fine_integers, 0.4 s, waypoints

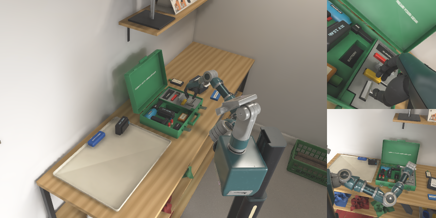R 107 -729 129, -1 -2 -100, 85 -53 0, 24, tips 15 27 124, 24 66 126, 7 66 126, -10 40 66, -22 39 59. Base. Camera 489 841 1284, -10 -77 -62, -99 8 7
10696,-72852,12941,27388,15084,-262,2411,1504,2684,12438,2372,6592,12550,660,6598,12577,-973,4027,6566,-2151,3947,5908,0,0,0

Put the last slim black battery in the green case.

21740,-62711,14045,27152,15646,-182,6201,1498,900,12421,2382,8519,12529,661,8557,12540,-975,4032,6585,-2122,3964,5896,-4,-5,-2
